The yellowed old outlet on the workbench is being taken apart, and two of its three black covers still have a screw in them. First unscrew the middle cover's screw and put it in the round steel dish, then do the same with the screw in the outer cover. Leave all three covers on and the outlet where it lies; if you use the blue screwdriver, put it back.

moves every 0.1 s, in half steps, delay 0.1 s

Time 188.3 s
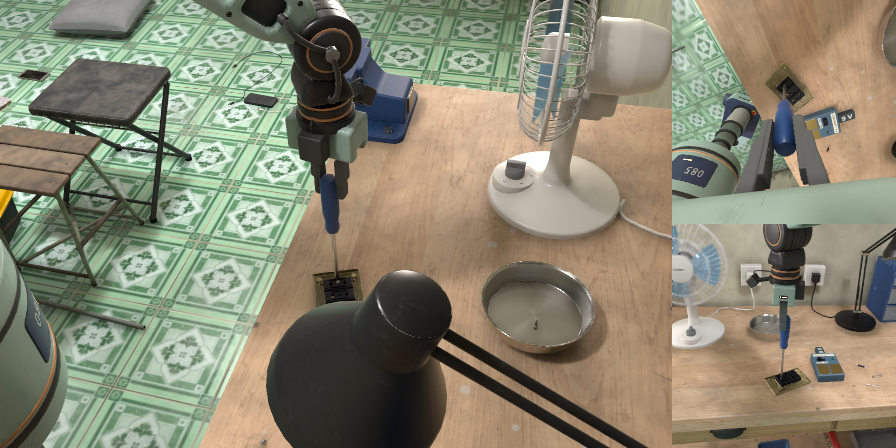C543 R486653421500600500590500456019e413535400

hold
hold
hold
R498504499
R498498499
R500498500
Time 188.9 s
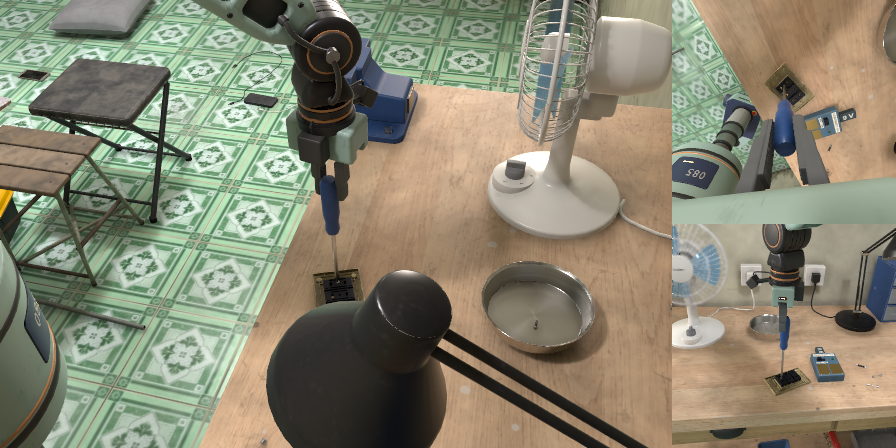C543 R486653421500600499589499455019e414536401

hold
R499500502
R499502502
R499504502
R500506500
R498506499
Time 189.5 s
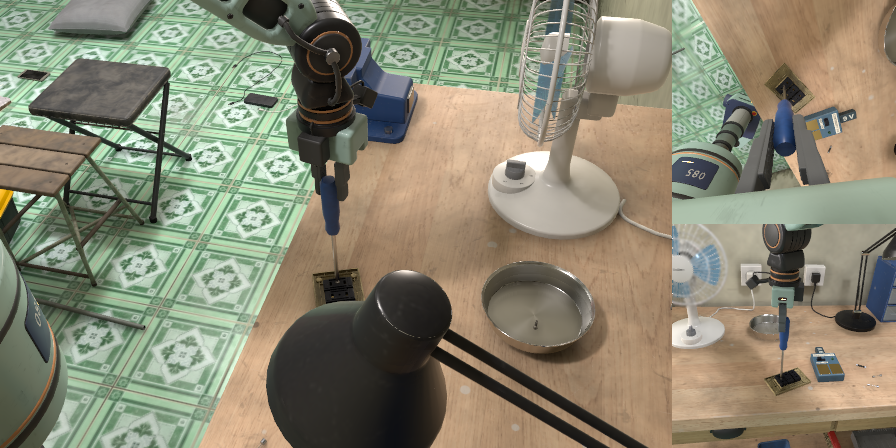C543 R486654421500600499590500455019e414536401

hold
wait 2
R500512500502500501500
R500516500502492501500
R499518502502450501500e514510476
R496518502500402500500e514512460
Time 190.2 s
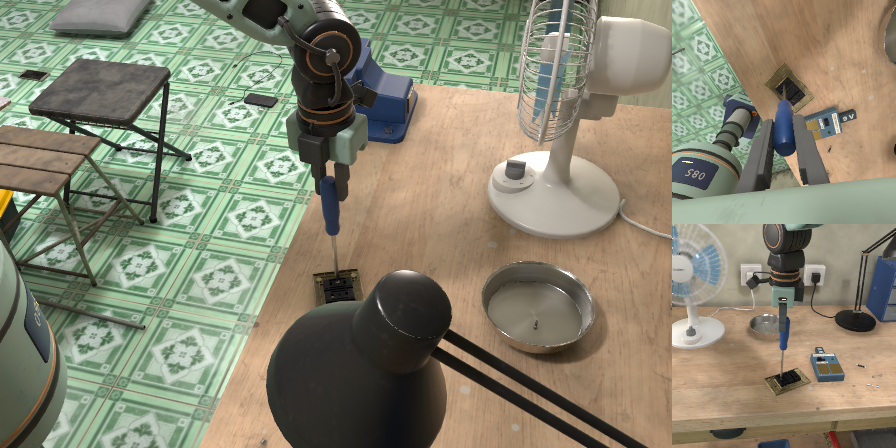C543 R486654421500600500590500456019e414536401

R495518501500362500500
R494518499502342501500
R495518497502336501500
R495518497502334501500e516520436
R496518495502334501500e517522434
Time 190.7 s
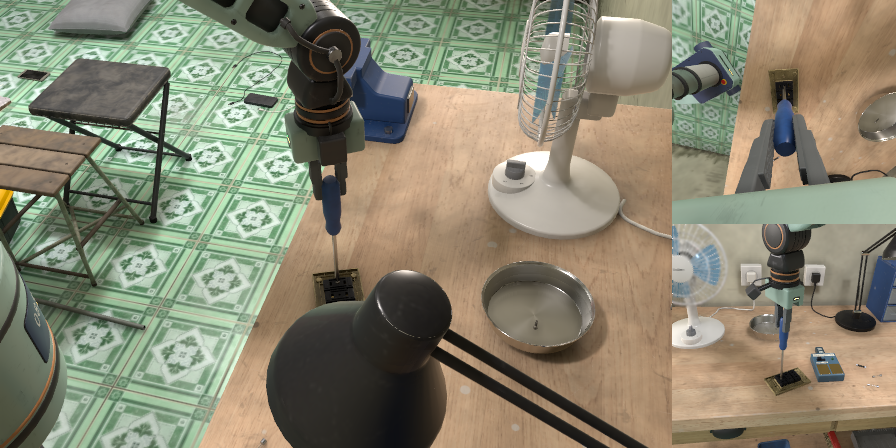C543 R485654421500600499593500536019e415537392

R497518494502334501500e519526430
R497518494502334501500e520528433
R499518495502334501500e520532433
R500518493502334501500e520536433
R501518494501334503500e522540434
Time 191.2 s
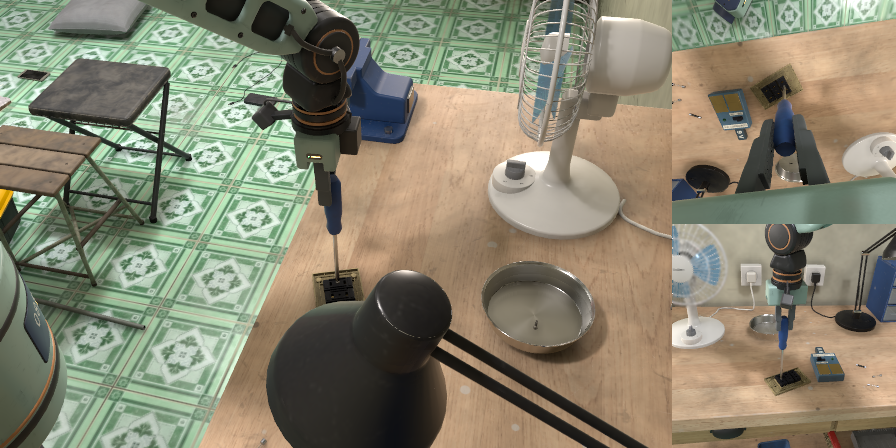C543 R484654420501600500508500600019e418540380

R501518494502332501500e522544434
R503518495502332501500e523548437
R505518496502334501500e523552437
R505518496500334500500e523556440
R505518499500334500500e524558442
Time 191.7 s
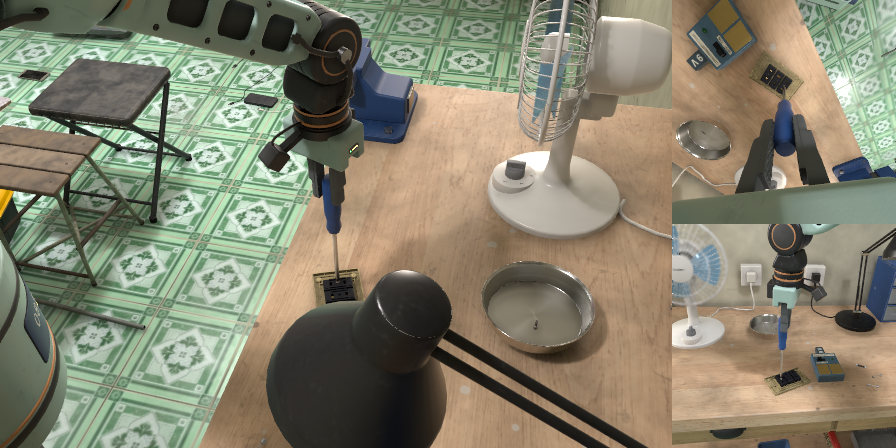C543 R485654419500600500414500550019e421547368

R505518499500334500500e524560447
R506518501502334501500e524560449
R506518501501334503500e524562454
R505518503502334501500e522562457
R503518502502334501500e521564459
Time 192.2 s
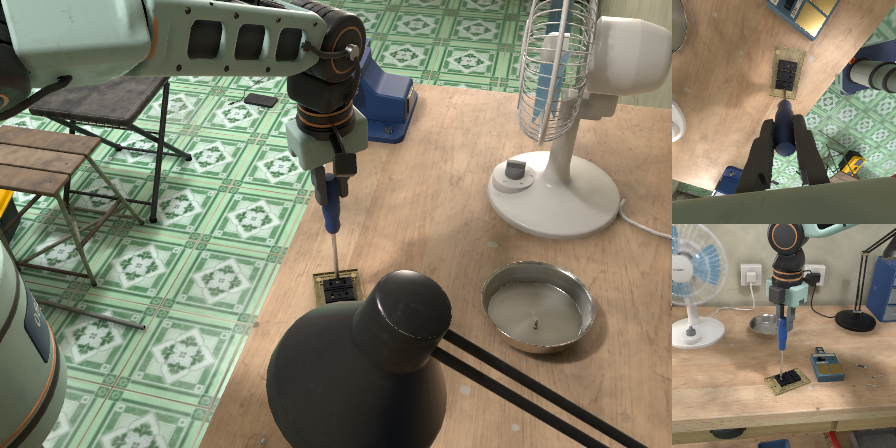C543 R486654419500600500417500444019e425557358

R502518504502334501500e519562463
R502518504502334501500e518562464
R500518504500334500500e518560469
R500518504500342500500
R498518503503382499500
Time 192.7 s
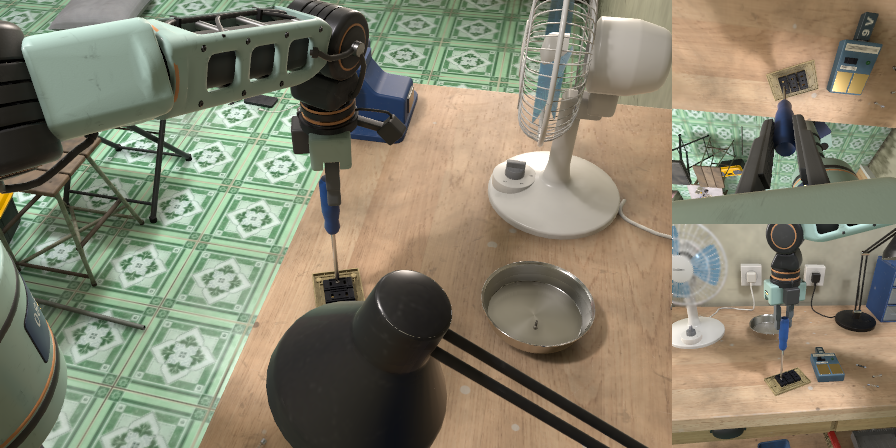C543 R486654420500600499514499401019e428567352

hold
hold
hold
R502520501500496500500
hold
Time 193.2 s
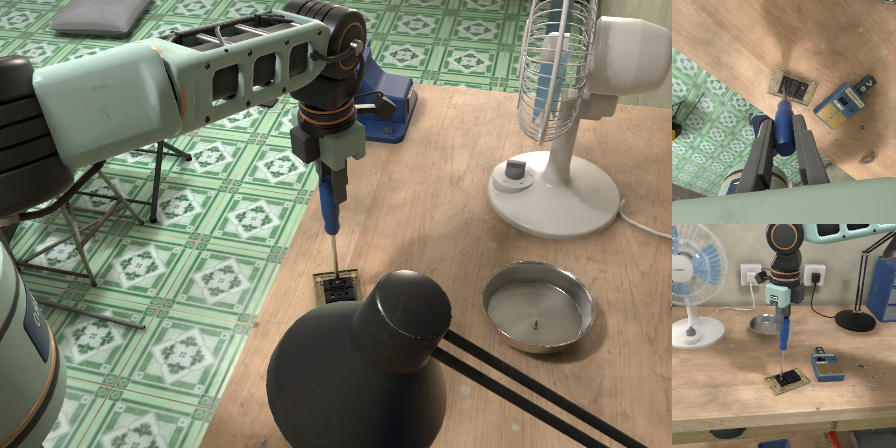C543 R486654421500600500561500421019e429571349

hold
hold
R501518498503518499500
R501518498503534499500
R501510498501534498500
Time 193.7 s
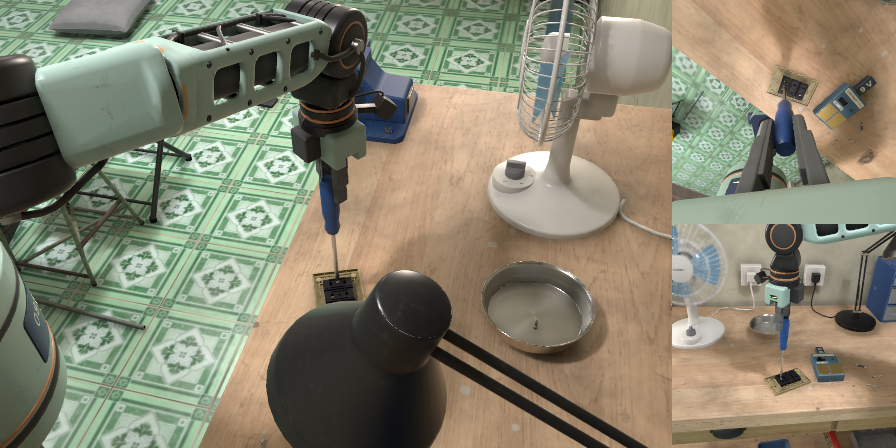C543 R486654421500600499560500420019e429571350

R500502500
R500494500500510500500
R500490500500512500500e497498498
R499490497501550498500e494486503
R499492495501596498500e490472510
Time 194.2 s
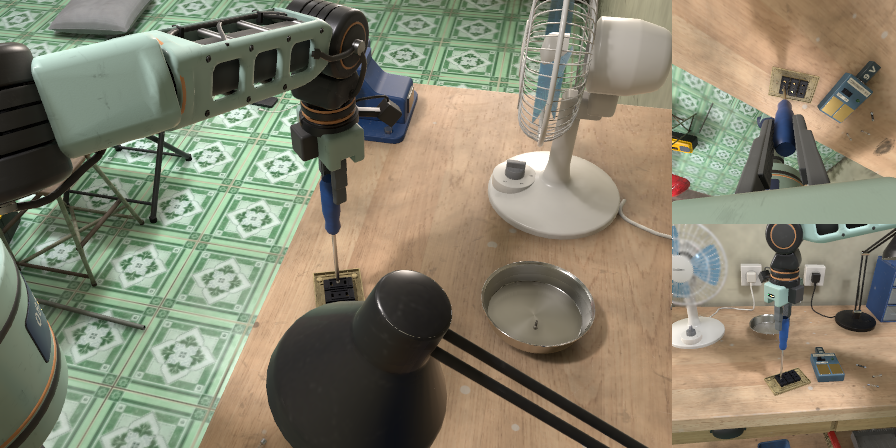C543 R486653421500600500547500412019e428569350

R500496493500634500500e487458518
R499498495500652500500
R497498494500656500500
R496498495500658500500e484450532
R496498495500658500500
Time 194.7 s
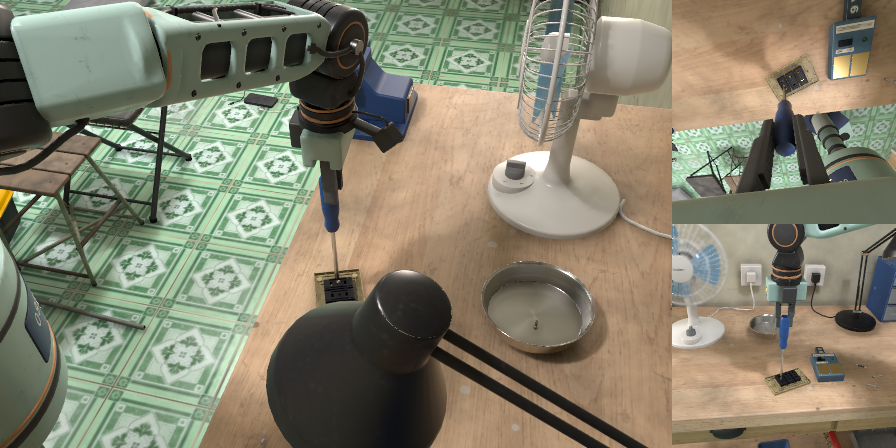C543 R486653420500600500458500409019e425560355

R496498495500660500500
R495498497500660500500e481450542
R494498499500660500500
R494498499500660500500
R496498500500660500500e483456550
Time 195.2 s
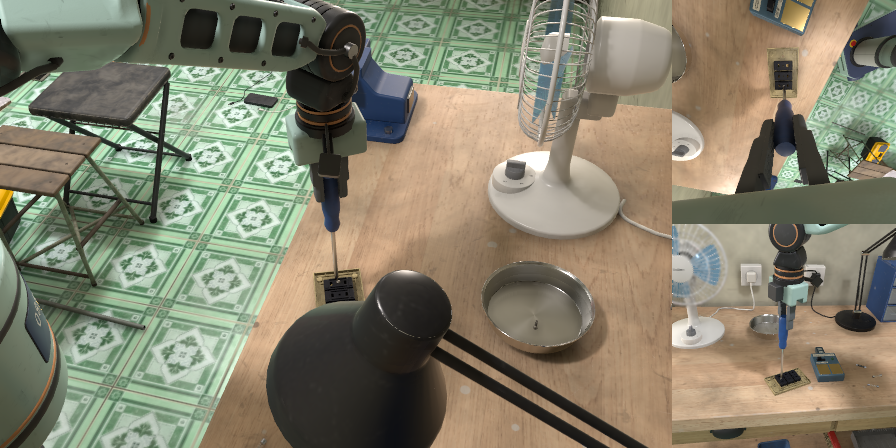C543 R485653419500600500400500495019e421550363

R495498501500660500500
R494498503500658500500
R495498504500658500500e484464556
R497498505500658500500
R499498506500660500500
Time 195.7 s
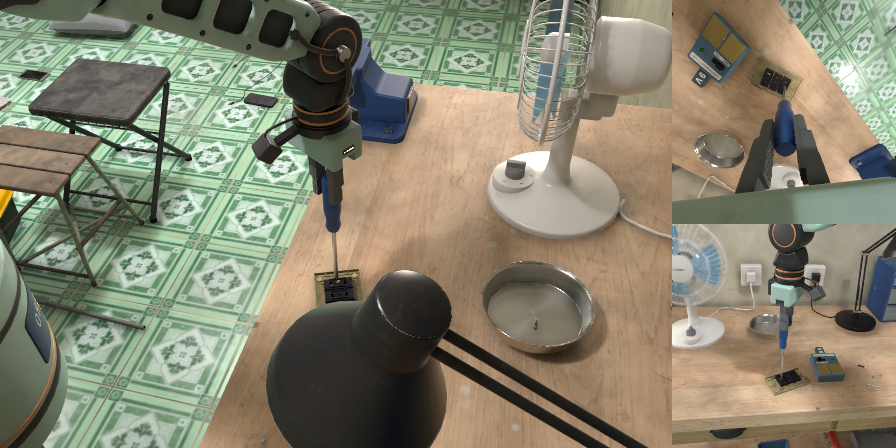C543 R484653419500600500440500580019e419543372

R500498504500660500500e488474558
R499498506498660499500
R501498505500658500500
R502498504500658500500e489484556
R504498505500658500500
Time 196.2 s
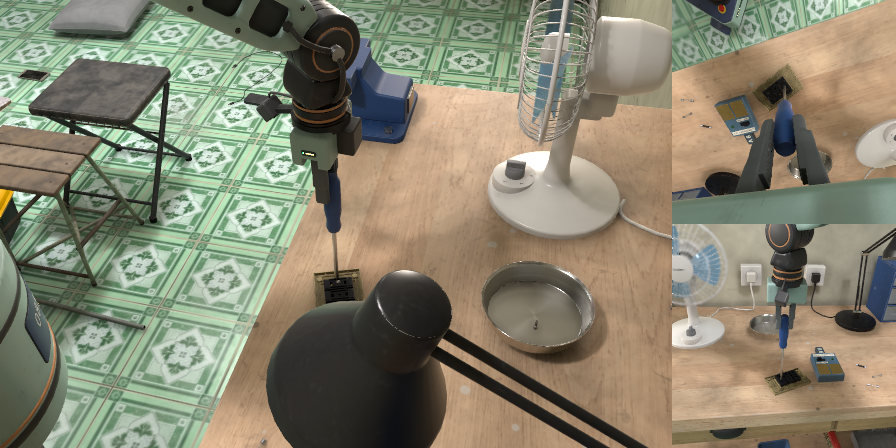C543 R484653420500600500544500590019e416538384

R505498503500660500500
R505496503498660499500e492490553
R504498500498660499500
R505498499498650499500
R504500498500610500500
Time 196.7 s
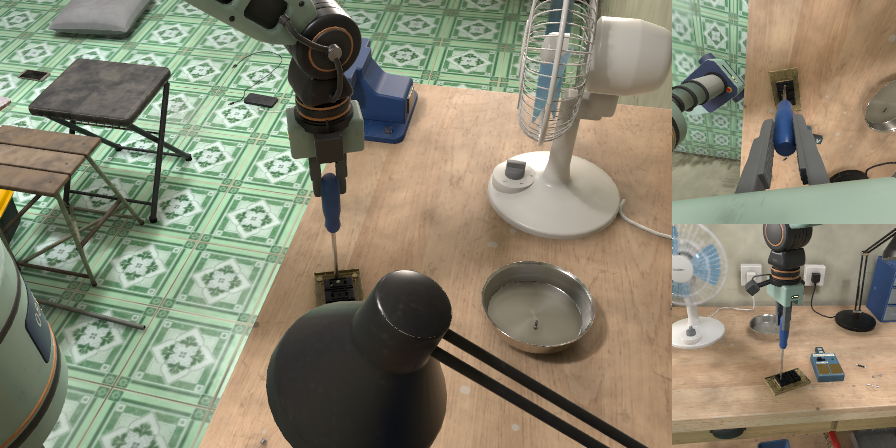C543 R485653421500600500600500503019e414536395

R503500499500564500500
R500508500
R500512500
R498512499
hold
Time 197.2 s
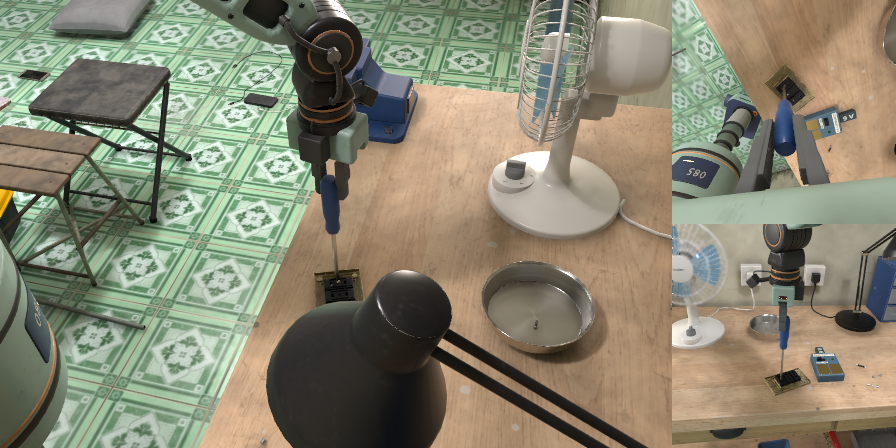C543 R486653421500600500589500455019e414536400

hold
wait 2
R500504500
R500498500
hold
hold
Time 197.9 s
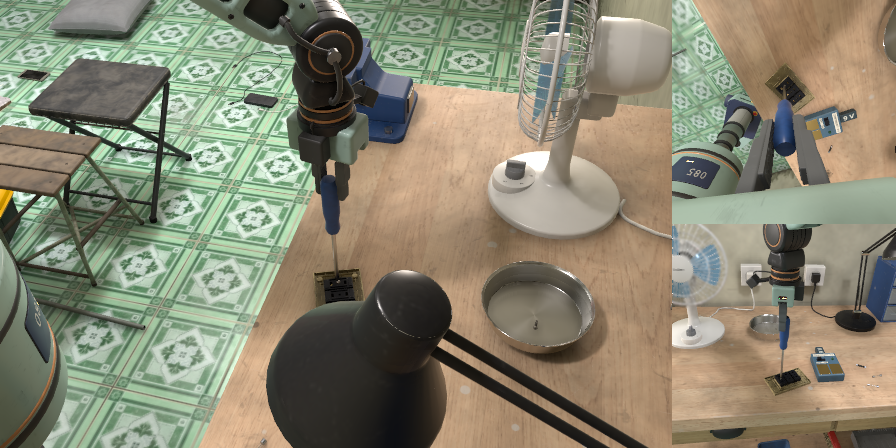C543 R486653421500600500589500455019e414536400

R501500498
R501502498
R501506498
R500508500
hold
hold
R498502499
R500498500
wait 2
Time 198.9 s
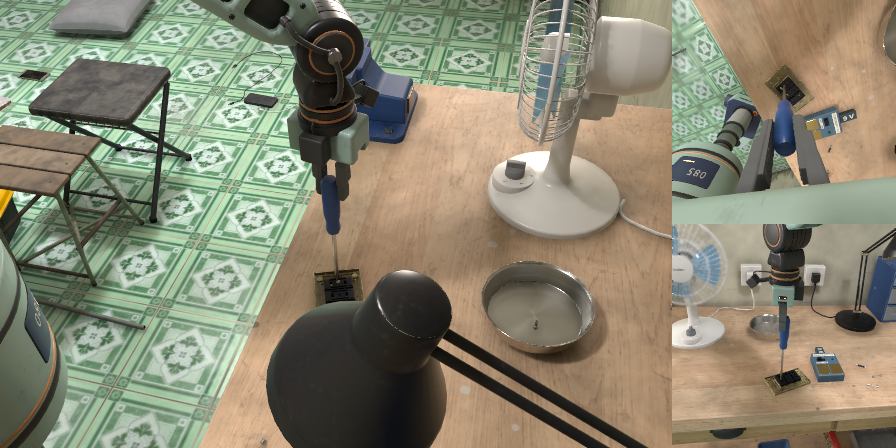C543 R486653421500600500589500455019e414536400

R499500502
R496500502
R496500500
R495498497
R499498495
R501498494
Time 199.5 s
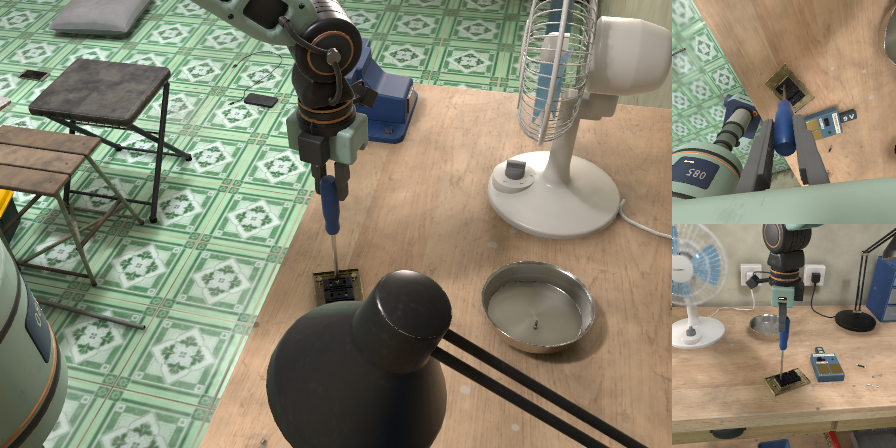C543 R486654421500600500589500455019e414536400

R505498496
R505498499
R505498503
R501500505
R499500506
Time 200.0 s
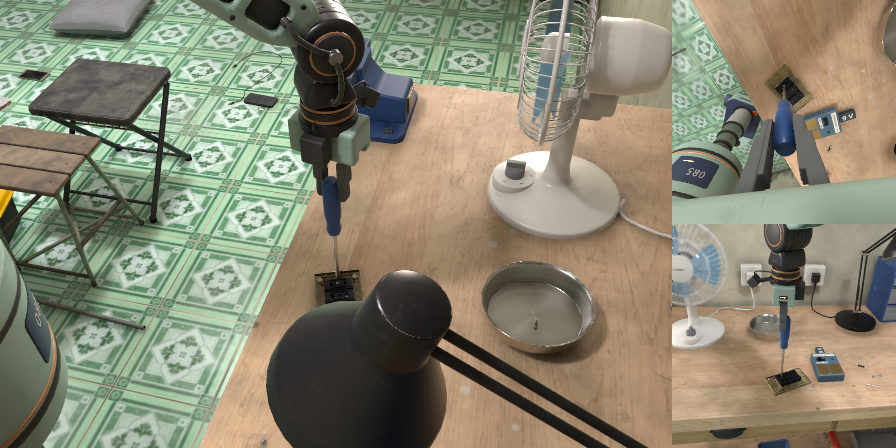C543 R486653420500600500589500455019e414536400

R495500504
R495498501
R496498500
R497498498
R499500497
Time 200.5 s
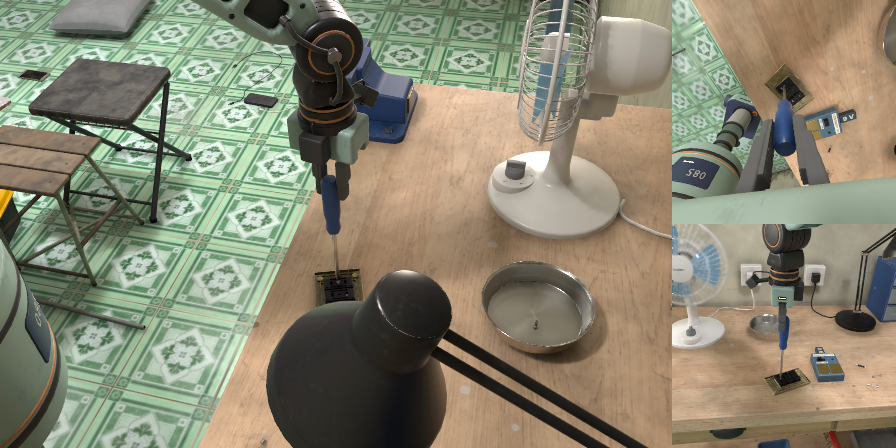C543 R486654421500600500589500455019e414536400

R501504498
R501506498
R500506500
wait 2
R500512500
R499516502500492500500
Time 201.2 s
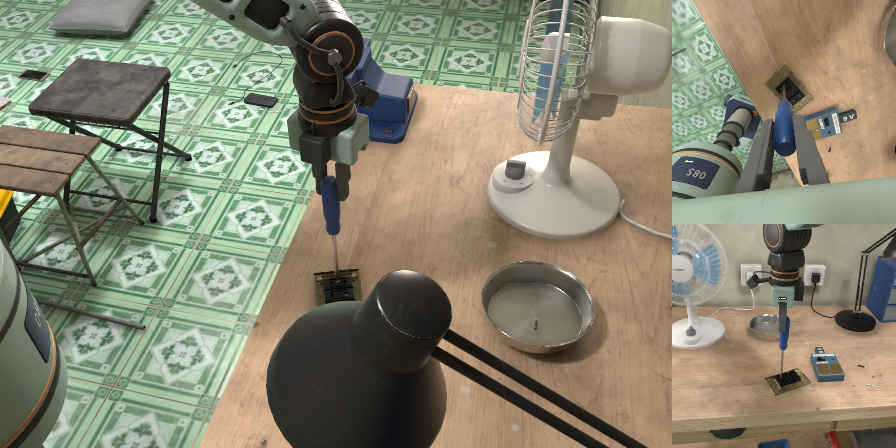C543 R486654421500600500589500455019e414536400

R497518501500450500500e510508478
R495518501500402500500e511510460
R493518500502362501500
R494518499502344501500
R495518497502336501500
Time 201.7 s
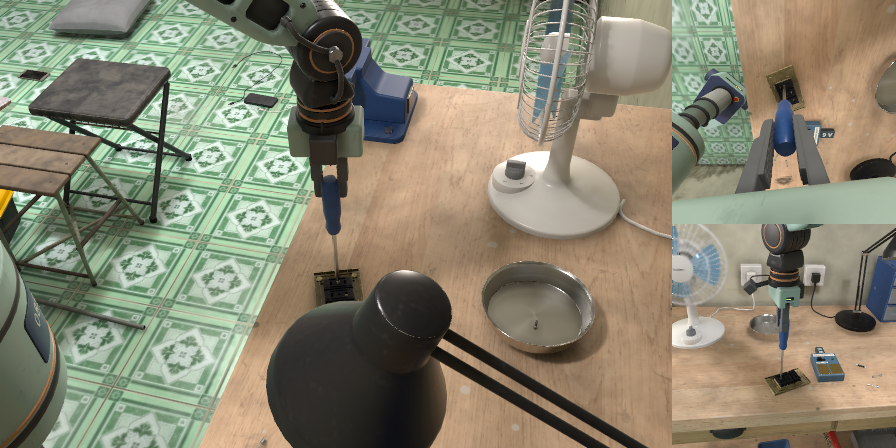C543 R485654421500600499599500514019e415537394

R495518497502334501500e516518436
R494518494502334501500e518522432
R495518493502334501500e519526430
R497518494501334503500e518530432
R497518494501334503500e520534433
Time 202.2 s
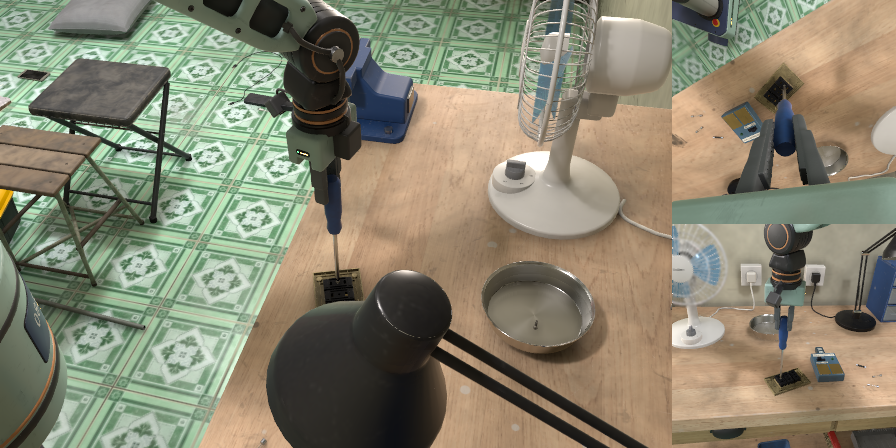C543 R484654420501600500530500595019e417540382

R500518493501334503500e522538434
R500518493501334503500e522540434
R502518492501334503500e522544434
R503518495501334503500e523548437
R503518495499334502500e524552438
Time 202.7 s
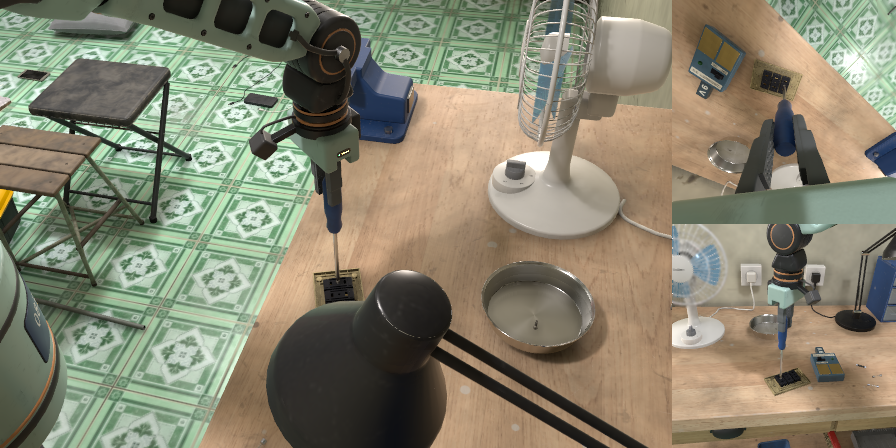C543 R485654420500600500435500576019e420544372

R505518496500334500500
R505518496500334500500
R506518497502334501500
R505518499501334503500e522562450
R506518501499334502500e522564453
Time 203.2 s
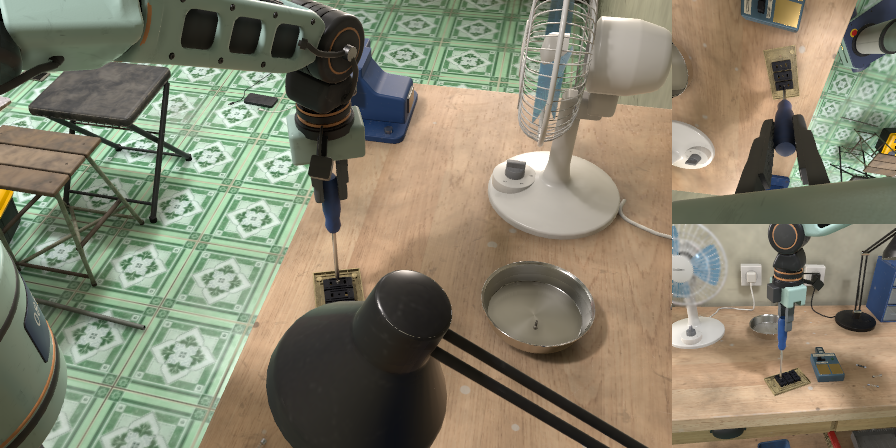C543 R486654419500600500407500464019e424555360

R503518502500334500500e523566456
R503518502500334500500e521564459
R503518502502334501500e519562463
R502518504502334501500e519562467
R500518504502334501500e517560471
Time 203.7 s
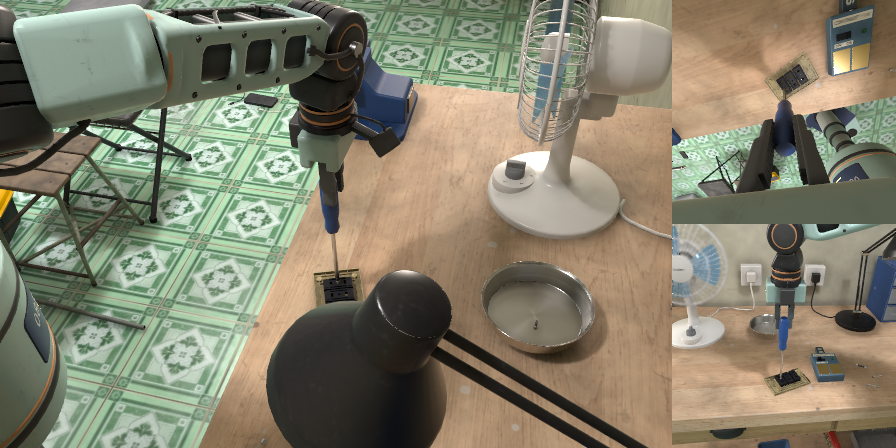C543 R486654420500600500481500402019e427564353

R500518504500342500500e515556474
R499518502500384500500
R499518502500432500500
hold
hold
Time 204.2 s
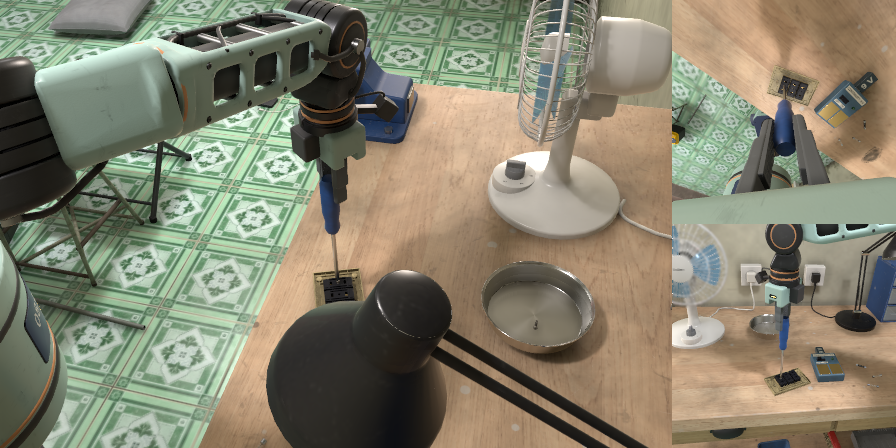C543 R486654421500600500559500419019e429572350

hold
hold
R501518498500516500500
R501518498500532500500
R501510498500534500500
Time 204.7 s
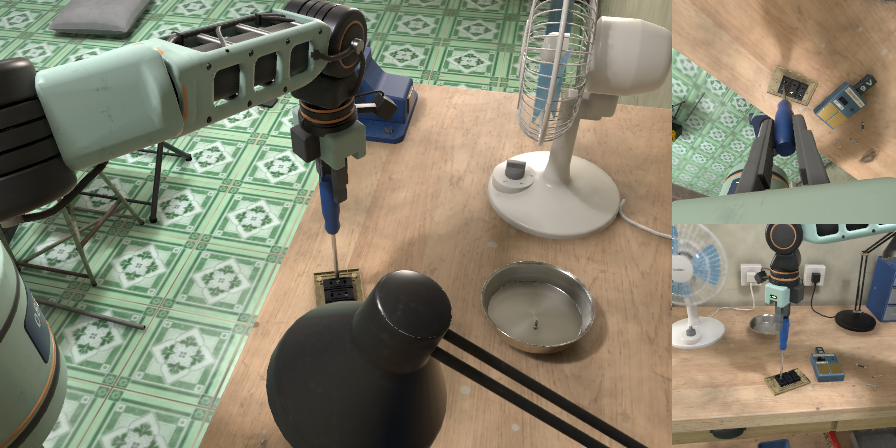C543 R486654421500600499558500419019e429572350

R501502498
R501494498
R499490497501512498500
R500490496501550498500e493484500
R499492495501596498500e491472508
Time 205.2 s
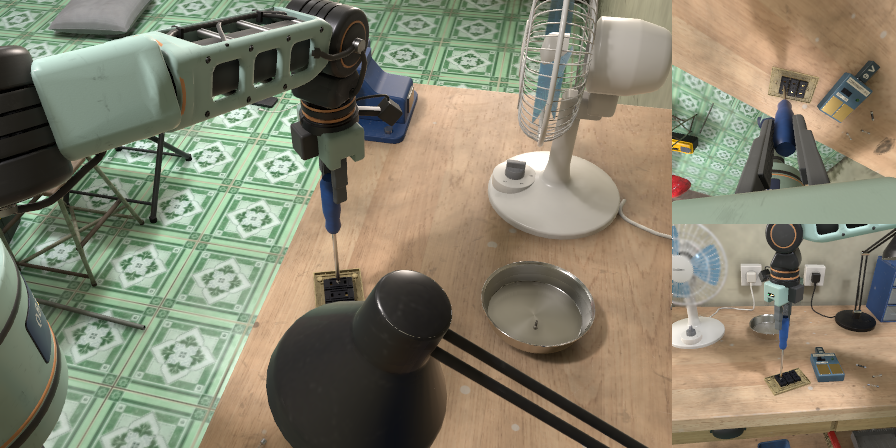C543 R487653421500600500546500411019e428570350

R500496493500634500500e488462516
R500498493500650500500
R497498494500656500500
R498498496500658500500e484448532
R496498495500660500500
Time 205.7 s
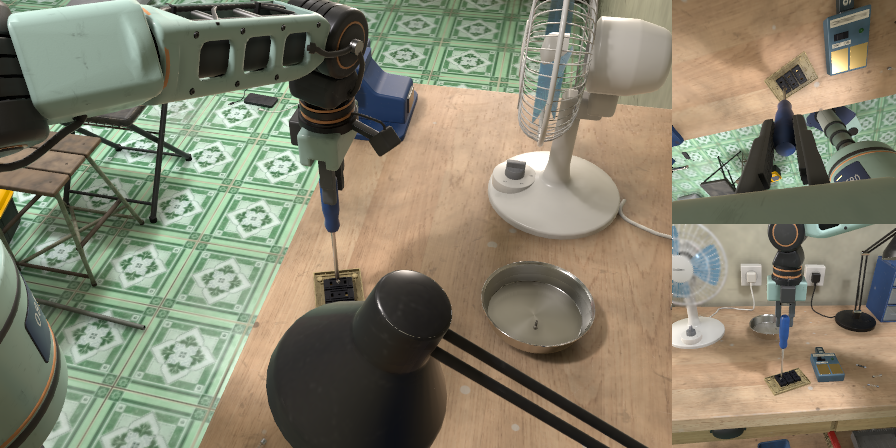C543 R486652419500600500458500409019e426562353

R496498495500660500500
R495498497500660500500e482450540
R494498499500660500500
R493498500500660500500
R495498501500660500500e481456549
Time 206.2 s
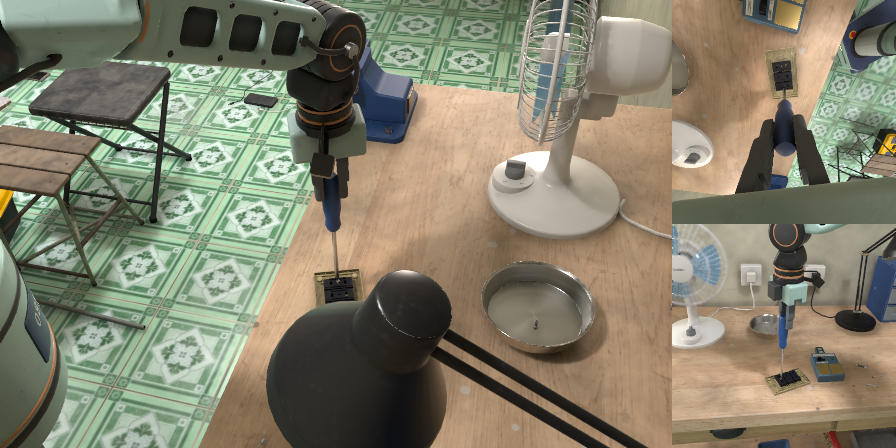C543 R485652419500600500400500495019e422552361

R495498501500658500500
R495498501500658500500
R496498502500658500500e484462556
R496498507498660499500
R499498506498660499500e488470558
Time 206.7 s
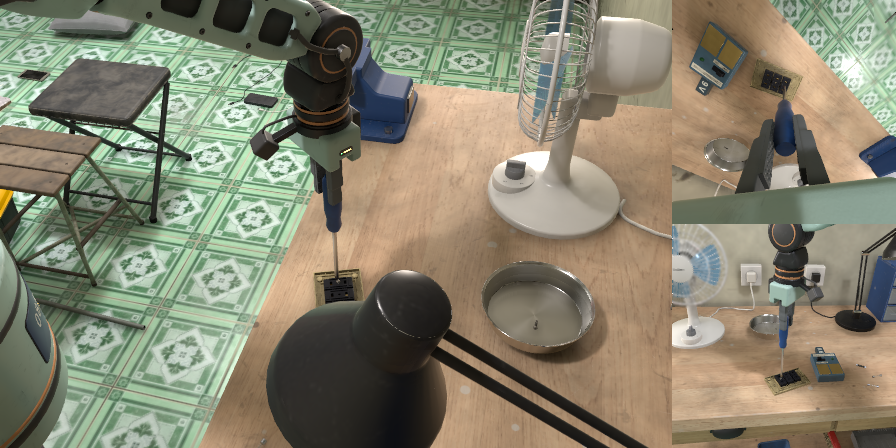C543 R484652419500600500449500586019e419544372

R499498506500660500500
R500498504500658500500
R501498505500658500500e489480556
R504498505500658500500
R504498505500660500500
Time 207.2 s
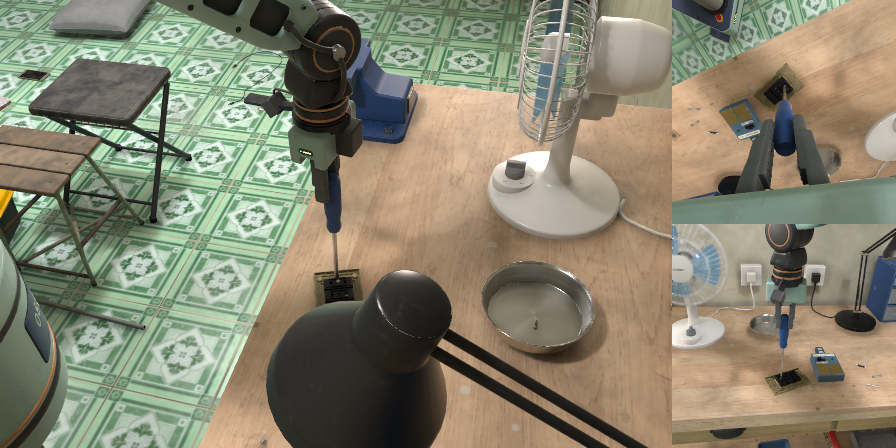C543 R485652420500600500553500585019e416538383

R503498502498660499500e490488554
R506496501498660499500
R504498500498658499500
R505498499500650500500
R503500499500610500500
